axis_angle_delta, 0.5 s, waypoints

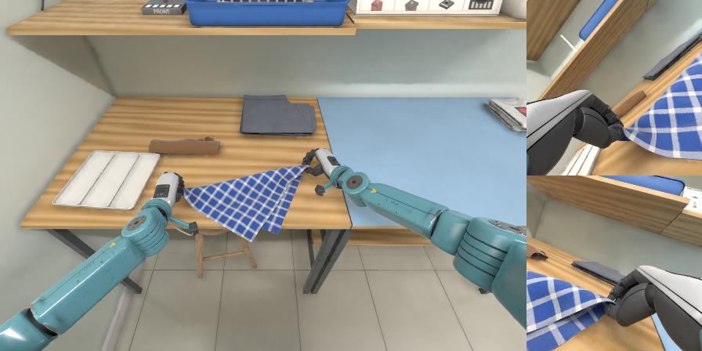R 678 -142 809, 43 43 -79, 88 0 48, 1, tips 16 42 122, 21 56 123, 4 60 124. L 567 244 831, 56 6 -82, -82 -8 -57, 0, tips 15 -43 123, 21 -54 125, 4 -53 124. Base. Head 0 49. Camera 142 0 1373, 66 0 -75, 0 -100 0

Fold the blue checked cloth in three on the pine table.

right position: -0.1 0.1 -0.2; gripper: 0.0; thumb: 0.0 0.3 -0.1; index: 0.0 -0.3 0.0; middle: 0.0 0.0 0.0
left position: 0.0 0.0 0.0; thumb: 0.1 -0.9 -0.4; index: -0.1 0.8 -0.3; middle: 0.0 0.1 -0.1
base: 0.0 0.0 0.0
head: 0.0 -0.1
